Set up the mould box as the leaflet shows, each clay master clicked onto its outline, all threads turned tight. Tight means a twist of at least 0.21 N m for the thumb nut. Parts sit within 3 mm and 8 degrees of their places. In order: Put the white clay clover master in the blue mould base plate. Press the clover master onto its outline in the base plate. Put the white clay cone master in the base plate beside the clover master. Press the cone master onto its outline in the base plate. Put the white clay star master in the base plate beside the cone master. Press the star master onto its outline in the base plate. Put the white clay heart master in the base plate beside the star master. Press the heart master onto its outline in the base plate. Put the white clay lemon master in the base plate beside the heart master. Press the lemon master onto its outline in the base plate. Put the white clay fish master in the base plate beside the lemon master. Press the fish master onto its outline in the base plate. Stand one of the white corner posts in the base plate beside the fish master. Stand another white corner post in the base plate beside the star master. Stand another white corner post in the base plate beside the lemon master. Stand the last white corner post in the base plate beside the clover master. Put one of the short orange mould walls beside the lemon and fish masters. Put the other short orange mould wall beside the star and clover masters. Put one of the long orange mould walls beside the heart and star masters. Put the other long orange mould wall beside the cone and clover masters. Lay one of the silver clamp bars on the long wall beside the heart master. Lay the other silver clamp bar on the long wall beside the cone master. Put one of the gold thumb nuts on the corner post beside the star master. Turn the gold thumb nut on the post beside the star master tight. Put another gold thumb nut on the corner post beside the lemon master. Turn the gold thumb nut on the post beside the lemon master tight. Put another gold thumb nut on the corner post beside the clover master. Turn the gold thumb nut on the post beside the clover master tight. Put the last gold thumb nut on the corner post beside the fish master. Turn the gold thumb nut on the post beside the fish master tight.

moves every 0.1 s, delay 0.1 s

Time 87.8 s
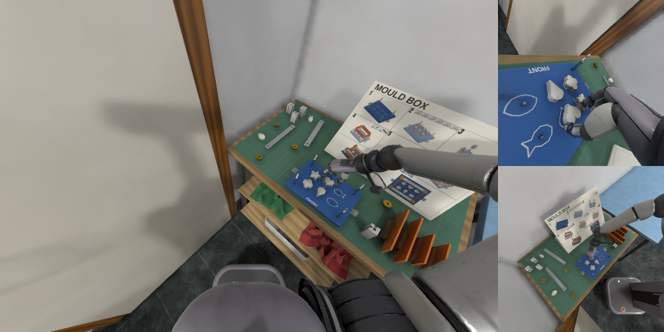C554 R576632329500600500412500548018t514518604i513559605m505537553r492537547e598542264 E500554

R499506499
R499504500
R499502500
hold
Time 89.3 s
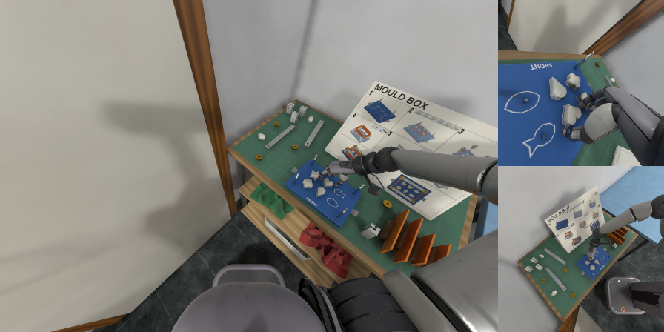C554 R576634329500600500412500547027t513512604i513566605m505537558r492534551e599544264 E500554

Rm500500504
Rm500500503
R499497500r500500501
R498491500501500501500r500500501
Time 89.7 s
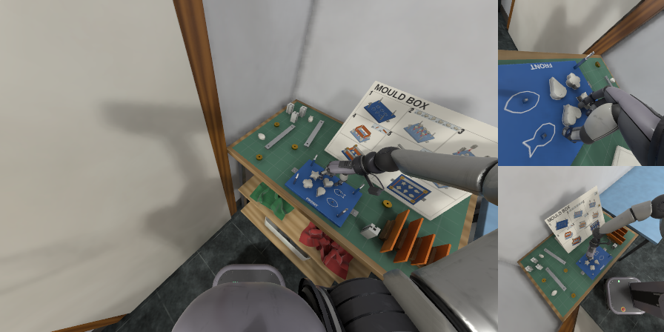C554 R576634330500600500412500547028t513512604i513567605m505537562r492534555e599543264 E500554

R495484500502500504500
R488484502505500510500
R481489503508500515500
R481499503508500515500
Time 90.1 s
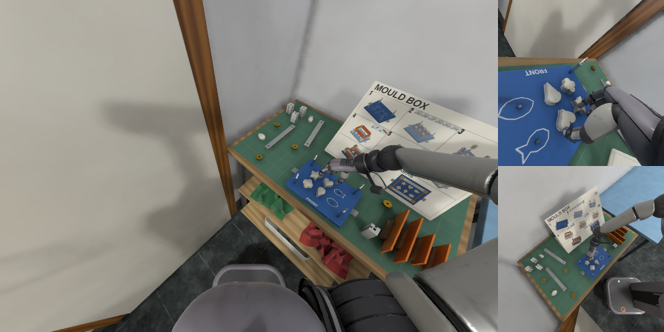C554 R573630330492600504412491547028t513512604i513567605m505537562r492534555e601545261 E500554

R485506503507500511500
R492512501504500506500
R496513501
R498514500t500503500
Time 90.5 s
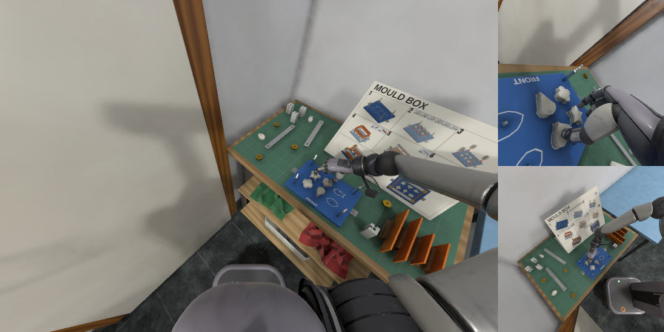C554 R569631332483598510414480546031t513508604i513567605m505537562r492534555e604551260 E500554

R498514500t500505501
Rt500506501
hold
R499514500t500507501
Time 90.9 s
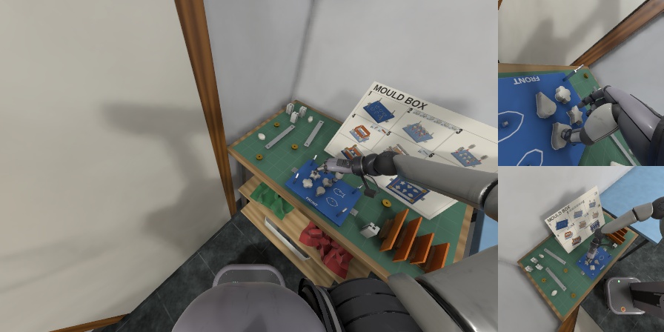C554 R569631332484598510413481546031t513508604i513567605m505537562r492534555e604550261 E500554

Rt500508501
hold
Rt499509501
R498513500
R498505500t499509500
R497495500500499502500t499507500i500499500
